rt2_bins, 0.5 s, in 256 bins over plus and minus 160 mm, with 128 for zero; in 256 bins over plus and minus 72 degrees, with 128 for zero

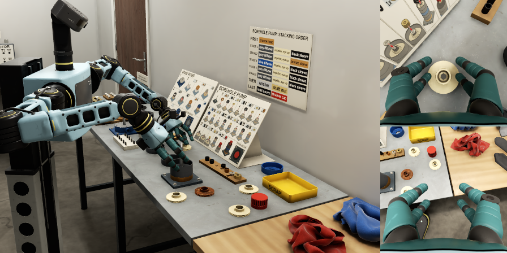R 476 -329 240, 60 22 -77, 34 -94 0, 56, tips 19 -36 131, 19 36 131, -19 36 131, -19 -36 131. L 458 393 31, 58 -27 -77, -42 -91 0, 43, tips 19 30 131, 19 -30 131, -19 -33 131, -19 33 131. Base. Camera 572 -1493 708, -5 95 -30, 100 5 0

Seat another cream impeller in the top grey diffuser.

0 128 128 128 128 128 128 125 128 128 128 128 128 128 128 128 128 128 128 128 128 128 128 128 128 128 229 128 124 128 128 128 129 128 129 128 128 127 129 128 128 128
